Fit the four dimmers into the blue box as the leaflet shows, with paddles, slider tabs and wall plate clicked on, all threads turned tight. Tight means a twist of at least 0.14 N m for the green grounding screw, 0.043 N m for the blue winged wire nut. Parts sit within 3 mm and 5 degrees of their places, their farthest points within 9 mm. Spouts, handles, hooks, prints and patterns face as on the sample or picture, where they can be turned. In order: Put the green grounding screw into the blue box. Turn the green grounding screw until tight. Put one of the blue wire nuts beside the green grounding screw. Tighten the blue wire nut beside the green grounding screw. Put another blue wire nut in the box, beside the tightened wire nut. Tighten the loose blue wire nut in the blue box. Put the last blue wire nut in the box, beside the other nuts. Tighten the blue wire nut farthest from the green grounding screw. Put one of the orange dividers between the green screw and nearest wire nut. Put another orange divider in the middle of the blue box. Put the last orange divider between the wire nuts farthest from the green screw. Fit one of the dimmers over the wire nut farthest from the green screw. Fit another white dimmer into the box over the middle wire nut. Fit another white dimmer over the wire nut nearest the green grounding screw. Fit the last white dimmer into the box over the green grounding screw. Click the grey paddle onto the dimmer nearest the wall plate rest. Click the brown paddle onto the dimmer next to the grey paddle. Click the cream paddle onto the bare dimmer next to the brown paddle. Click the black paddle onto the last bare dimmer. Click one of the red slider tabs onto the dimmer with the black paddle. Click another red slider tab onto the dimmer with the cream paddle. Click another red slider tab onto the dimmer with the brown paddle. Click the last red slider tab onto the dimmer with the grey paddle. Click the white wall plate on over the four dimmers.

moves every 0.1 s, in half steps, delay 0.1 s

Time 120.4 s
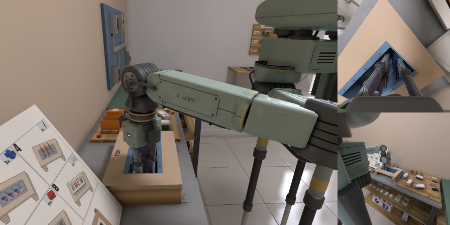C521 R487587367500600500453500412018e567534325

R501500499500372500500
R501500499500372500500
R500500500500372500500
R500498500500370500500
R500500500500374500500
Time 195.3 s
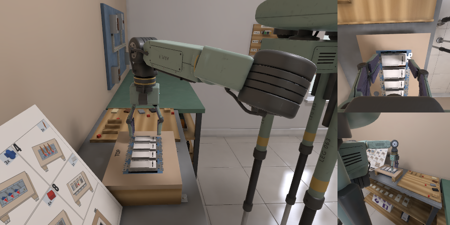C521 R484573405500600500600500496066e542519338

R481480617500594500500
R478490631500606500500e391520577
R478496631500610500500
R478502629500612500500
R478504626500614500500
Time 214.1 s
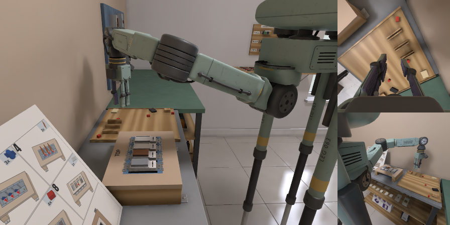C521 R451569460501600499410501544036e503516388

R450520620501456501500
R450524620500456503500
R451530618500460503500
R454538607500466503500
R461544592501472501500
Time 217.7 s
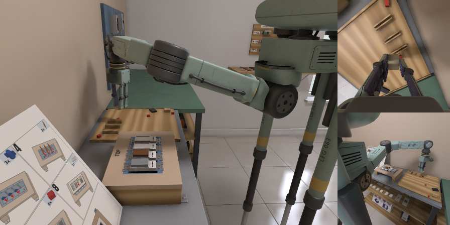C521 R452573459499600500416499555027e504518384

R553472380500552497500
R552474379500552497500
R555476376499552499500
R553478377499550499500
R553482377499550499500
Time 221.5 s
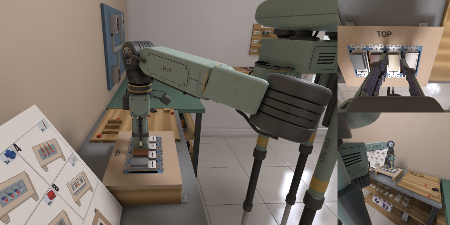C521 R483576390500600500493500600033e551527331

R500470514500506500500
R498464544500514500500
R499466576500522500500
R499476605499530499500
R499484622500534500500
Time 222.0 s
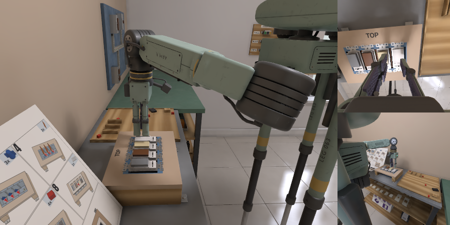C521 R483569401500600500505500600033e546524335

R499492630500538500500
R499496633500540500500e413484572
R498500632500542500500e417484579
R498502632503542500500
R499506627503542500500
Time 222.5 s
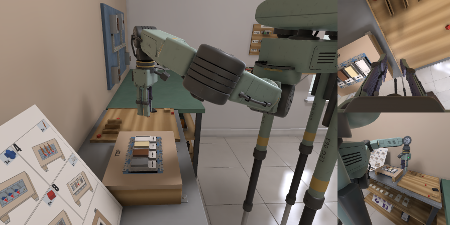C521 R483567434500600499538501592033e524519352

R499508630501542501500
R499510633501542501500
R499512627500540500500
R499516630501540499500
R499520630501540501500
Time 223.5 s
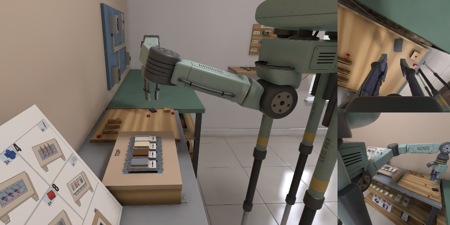C521 R482577498500600499588500547033e497525408

R497540525
R497526506
R499516501
hold
R500502497
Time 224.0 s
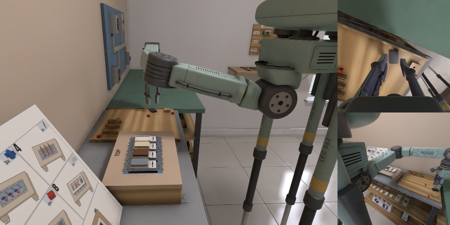C521 R482584504500600500590500544033e496529415

hold
hold
hold
R499514499
R500528497
R500538497
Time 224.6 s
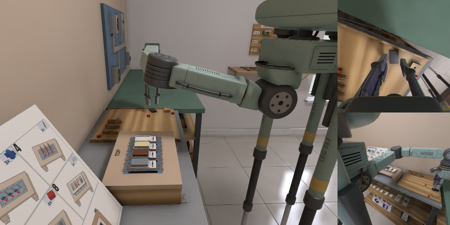C521 R482587503500600499590500544033e496530415

R500536500
R500526500
R500514500500500500487
R500506500
hold
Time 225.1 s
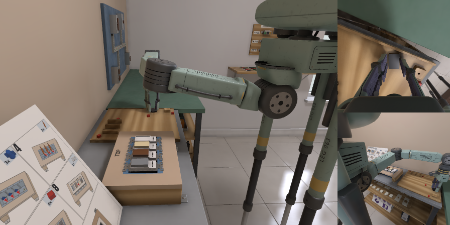C521 R482592503500600500590500544032e495533414

hold
hold
hold
hold
R500484497501498499500
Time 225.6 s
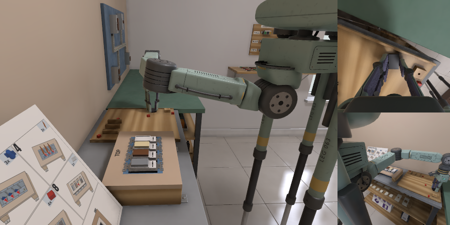C521 R482592503500600500590500544027e495533414

R500464489501494499500
R500450458500484500500
R501446424499474501500
R499448394500464500500
R499452380500460497500
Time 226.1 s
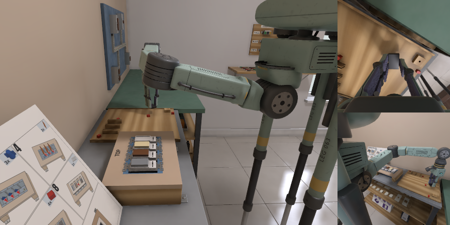C521 R482581490499600500581500558027e497527401

R499458371500456497500e536468380
R499464371499454499500
R501466370499454499500
R501468364499452499500
R501472367499452499500
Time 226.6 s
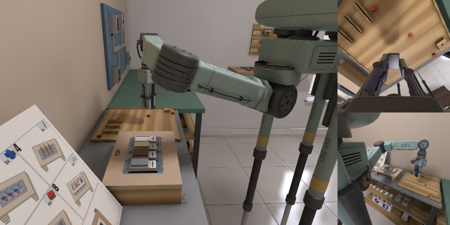C521 R482571457500600501552499585027e509520370

R501474367499452499500
R500478366499452499500
R500480363499452499500
R500486366499456499500
R501492367499458499500e590498428
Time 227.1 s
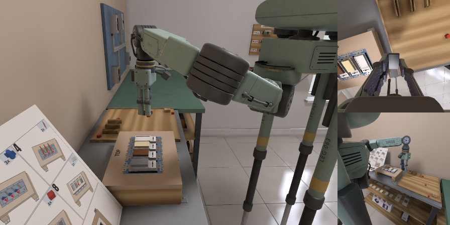C521 R482566423500600501513499599027e530519346

R501502381499466499500
R499512397499474499500
R499524436499486499500
R499530470
R499526493
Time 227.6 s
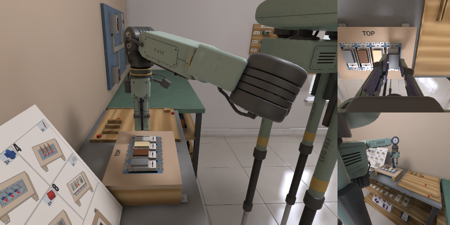C521 R483570401501600501493500600027e544522336

R499514499499500501500
hold
hold
hold
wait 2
R501510501
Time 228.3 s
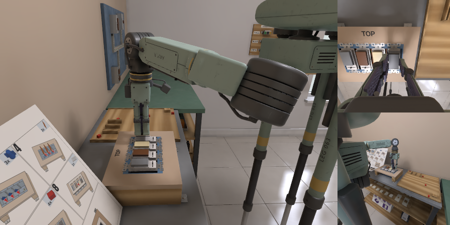C521 R482571401500600500493500600027e544523336

R503520500
R503524500
R500522500
R500520500
R500518500
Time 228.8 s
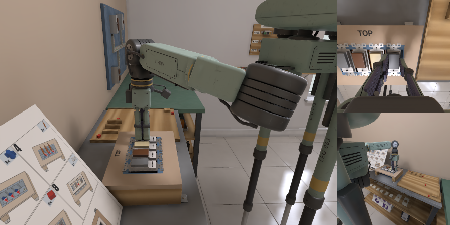C521 R483576401500600500493500600027e544525335

R500520500
R500526500
R500528500
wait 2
R500514500
R500502500501500499510
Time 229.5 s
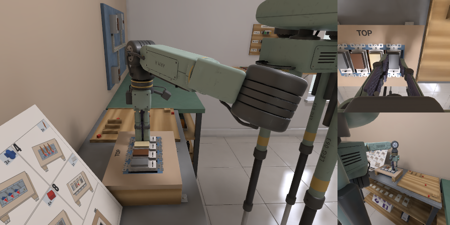C521 R483577401500600500493500600027e543525335

R500500500500500500506
hold
hold
R500496500
R500484503500496500500
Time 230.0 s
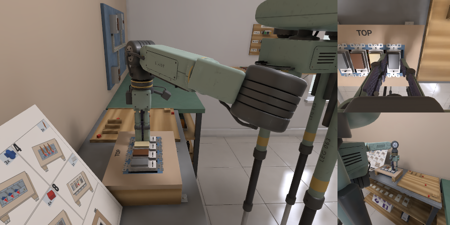C521 R483577401500600500493500600033e544525335

R498472513500490500488
R497468540500474500500
R495474572501456499500
R494480605500436500500
R492490620500424500500e425468569
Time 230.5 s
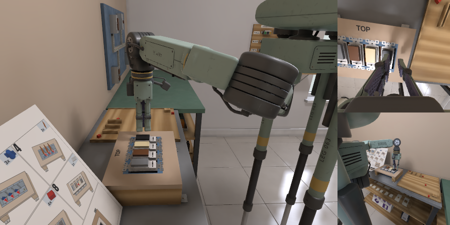C521 R482570411500600500471500596021e536517343

R492498631500414500500e413486577
R491502633501410501500e412504581
R489506629501408501500e416512586
R492510629501406501500e424506594
R492514629501408501500e429510601
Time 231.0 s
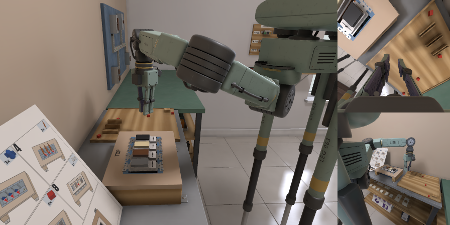C521 R480570444500600500412500548021e514516365

R491516627501410501500e438510603
R491520627503412500500e450502606
R491526624503416500500e461494609
R492532614501428501500e467504603
R494538596501442501500e468530585
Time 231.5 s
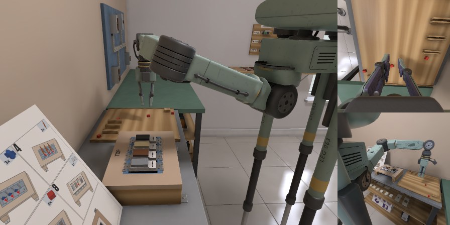C521 R478575477501600500403501475021e502517393

R495540558501466501500e476540552
R497538525
R497526506
R500514500
hold
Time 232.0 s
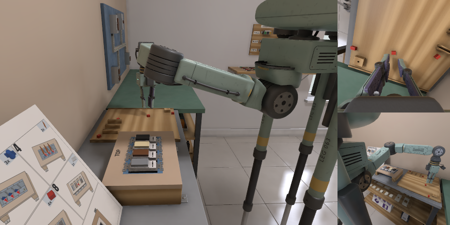C521 R477583487500600500410500455021e498522400

R499502499
hold
hold
hold
R500514500
R501528499
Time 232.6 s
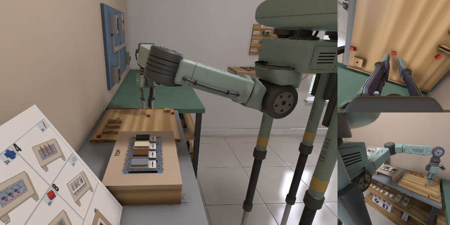C521 R477584487500600500410500456021e498523399

R501538499
R501534499
R500524500
R500514500500500500487
R500506500
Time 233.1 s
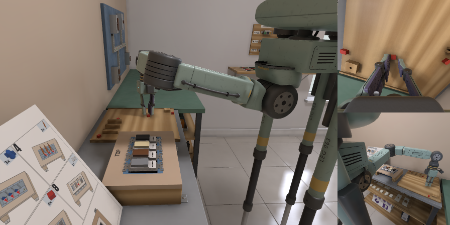C521 R477591487500600500410500456021e497526399

R500504500
hold
hold
R501486493500508500494
R504468482500518500500
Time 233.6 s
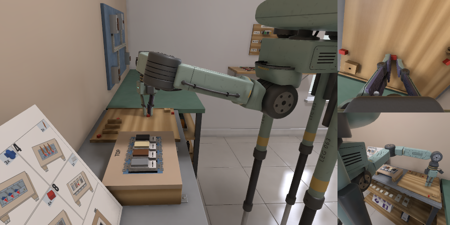C521 R477591487500600500410500457013e498526399

R510452451500536500500
R515446421500554500500
R519448394500568500500
R522452386499578499500
R523456379499586499500
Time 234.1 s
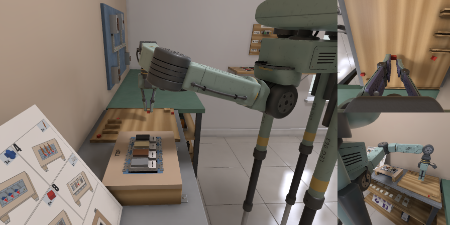C521 R481579467499600501400499505013e504523379

R523460376499590499500
R523464376499588499500
R525466371497590500500e573504400
R525470374497588500500e580500407
R524474373499588499500e593490412
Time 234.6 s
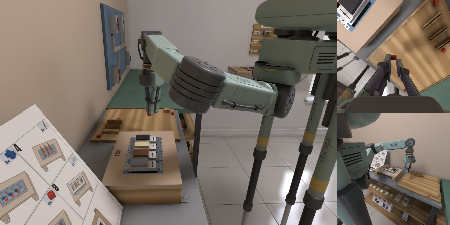C521 R487569435499600501432499574013e521525352

R524478370497586497500e605480416
R525482371499580499500e607490426
R523492390499566499500e598494440
R518506410499548499500e578508454
R510520442497528500500e548510472
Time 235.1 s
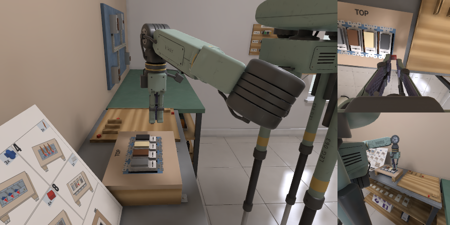C521 R493566408500600501486499599013e542524336

R504528473
R501524493
R500514500
hold
hold
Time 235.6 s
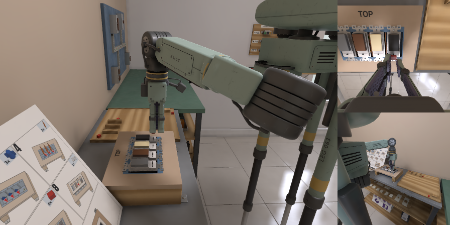C521 R494571402500600500494500600013e549526332

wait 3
R501510499
R501520499
R500524500
R500520500
R500512500
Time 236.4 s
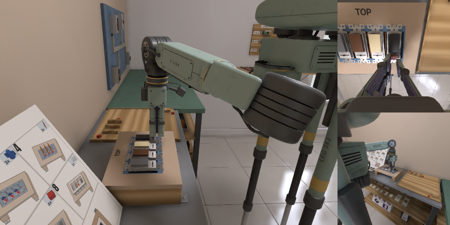C521 R494574402500600500493500600013e549528332

hold
hold
R500508500
R501516501
R501520501
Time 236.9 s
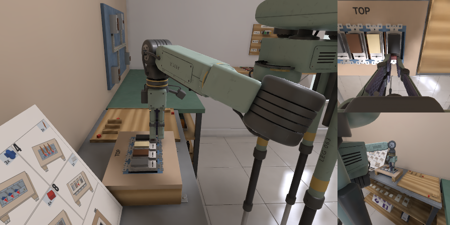C521 R494576402499600500493500600013e549529332

R500526500
R500526500
hold
hold
R500512500501500496504
R500502500501500496510
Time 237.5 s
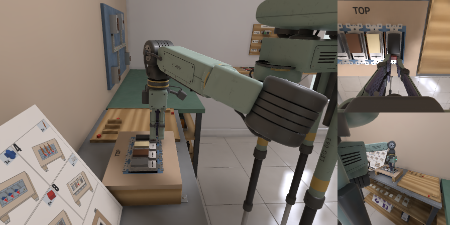C521 R494576402498600500493500600013e549529331

R500500500500500497506
R500492500
R501480504500504500500
R501470513500508500500
R507468544500520500500
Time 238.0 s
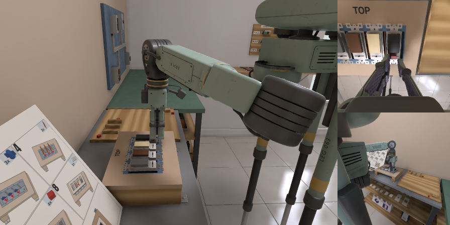C521 R494574403500600500495500600019e548528332

R511472576500534500500
R516480608499550499503
R519490625499558499500
R522498636501566499500
R522502633503568500500
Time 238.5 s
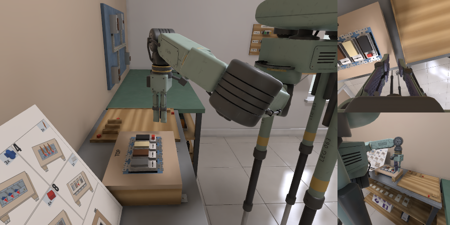C521 R497569423500600499527501596022e533524342

R522506633503568500500e409494598
R522510633500568500500
R522514636500570500500
R519516633501568501500
R519522633503566500500
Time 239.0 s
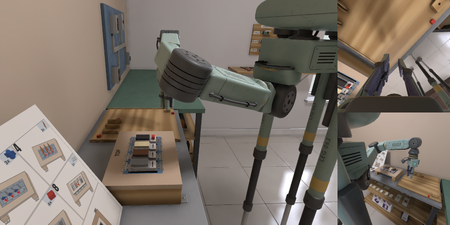C521 R503570457500600499577501564022e509523369

R520526629503560500500
R520534620503554500500
R515540601501544501500
R507542564501526501500
R503538531
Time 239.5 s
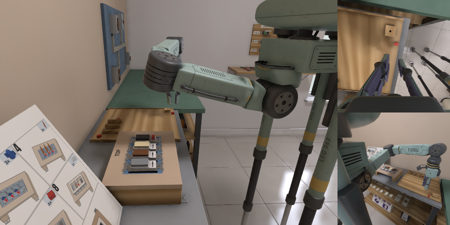C521 R508579490500600499599500515022e496528403

R499526507
R499514499
R499506499
hold
hold
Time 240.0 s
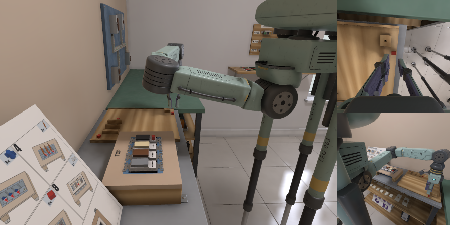C521 R508584492500600500599500513022e496530403

hold
hold
R500514500
R499528501
R499538501
R500534500
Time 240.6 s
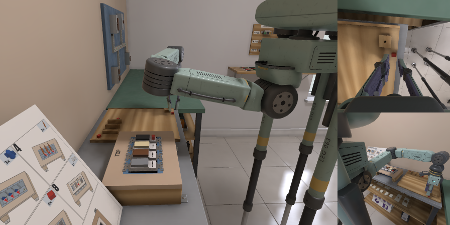C521 R508587492500600500599500514022e496532403

R500524500
R500514500500500500486
R500506500
R500504500
hold
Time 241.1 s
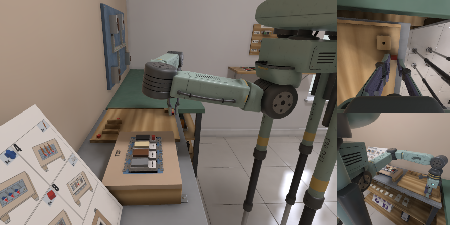C521 R508592492500600500599500514015e495534403

hold
hold
R500500500500500500495
hold
hold
R499484493500496500500
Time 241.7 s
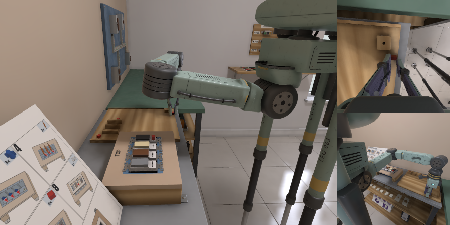C521 R508592492500600500599500514013e495534403

R497466480500488500500
R493450448500476500500
R489448415500464500500
R484448390501454499500
R484454381500448497500
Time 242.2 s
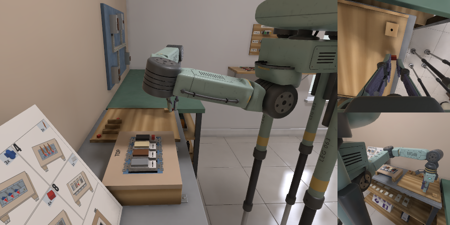C521 R506582480499600501595501532013e500529387

R484458373499442499500
R484462373499442499500
R483466371499442499500
R481468370499440499500
R483472371499440499500e593486400
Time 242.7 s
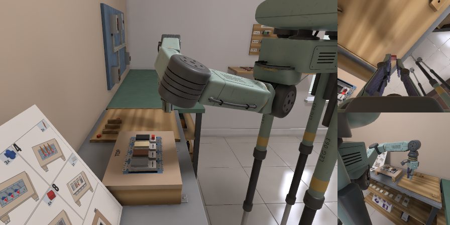C521 R502572448500600501567499574013e517525356

R483474368499440499500
R483476366499440499500
R483480371499444499500
R481486370497446500500e611476441
R483490371497450500500e612466454
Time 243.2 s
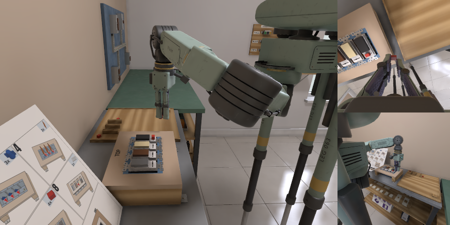C521 R498566415500600501522499597013e543524336

R484500378497456500500e596482464
R488512402500468500500e565512472
R491526439500482500500e534520483
R495530472e516516490
R497524494
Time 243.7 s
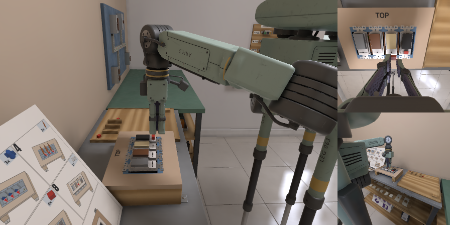C521 R495568391500600501493499600013e559524329

R500512500
R501506501
hold
hold
hold
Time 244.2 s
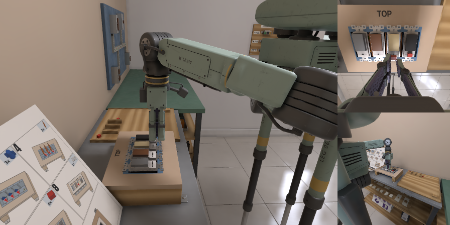C521 R495571391500600500493500600013e559525329

hold
R500510500
R500520500
R500524500
R500518500
R500512500
hold
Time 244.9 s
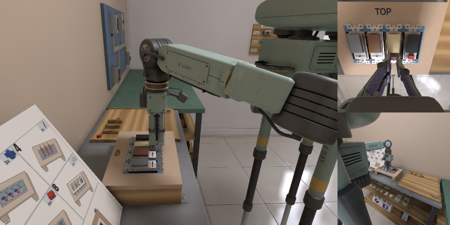C521 R495575391500600500493500600013e559527328

hold
hold
R500506500
R500514500
R500520500
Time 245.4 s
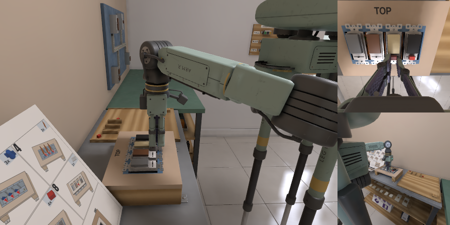C521 R495576391499600500493500600013e559527328

R500526500499498499500
hold
R500524500500500497500
hold
hold
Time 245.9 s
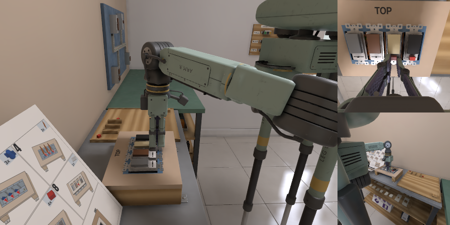C521 R495577391499600500493500600013e559527328

R500512500
R500502500500500497510
R500500500500500497506
hold
hold
R499496501
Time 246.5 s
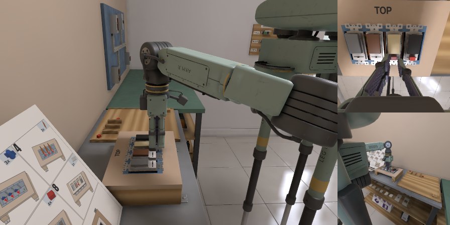C521 R495577391500600500493500600019e559527328

R497482503500496500500
R494470508500490500500
R481466530500470500500
R466470556500448500500
R447478583500422500500
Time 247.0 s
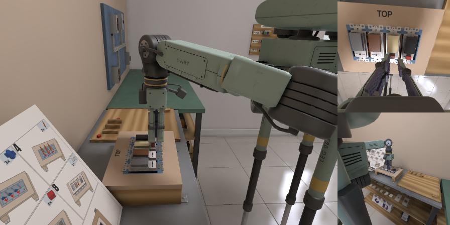C521 R492571394500600500479500598019e553521332

R437486601500404500500e401458564
R430492608500394500500e392476573
R430498611501390501500e392496576
R430504608501386501500e396508580
R433508606501388501500e408508583
